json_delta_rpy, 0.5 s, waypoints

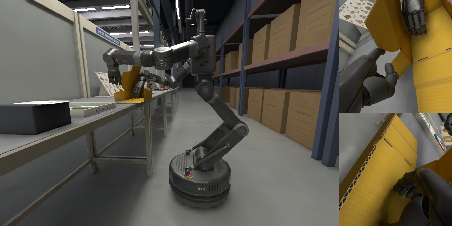R 513 -6 838, 21 0 -98, 6 100 1, 61, tips 14 9 124, 21 85 125, 4 85 125, -13 87 122, -28 89 109. L 558 279 918, 5 -13 -99, -36 92 -14, 0, tips 31 -84 88, 23 -142 98, 6 -40 64, -10 -38 58, -21 -38 54. Base. Camera 103 1261 938, 12 -98 -18, -99 -11 -2

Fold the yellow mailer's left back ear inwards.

{"right": {"position": {"x": -1.1, "y": -4.1, "z": -11.4}, "rotation": {"roll": -1.0, "pitch": 0.1, "yaw": -0.2}, "thumb": {"thumb_x": 0.8, "thumb_y": -0.1, "thumb_z": 0.0}, "index": {"index_x": 0.1, "index_y": -0.5, "index_z": 0.3}, "middle": {"middle_x": 0.0, "middle_y": 0.5, "middle_z": 0.0}, "ring": {"ring_x": 0.1, "ring_y": -0.3, "ring_z": 0.3}, "little": {"little_x": -0.1, "little_y": -0.2, "little_z": -0.3}}, "left": {"position": {"x": -16.6, "y": 0.3, "z": 1.9}, "rotation": {"roll": -0.1, "pitch": -0.1, "yaw": -0.8}, "thumb": {"thumb_x": -0.1, "thumb_y": -0.1, "thumb_z": 0.0}, "index": {"index_x": 15.3, "index_y": -6.3, "index_z": -9.0}, "middle": {"middle_x": 0.0, "middle_y": 0.0, "middle_z": -0.1}, "ring": {"ring_x": -0.2, "ring_y": 0.1, "ring_z": 0.1}, "little": {"little_x": 0.9, "little_y": 0.4, "little_z": 0.5}}, "base": {"forward": 0.0, "left": -0.1, "turn_left": 0.0}}
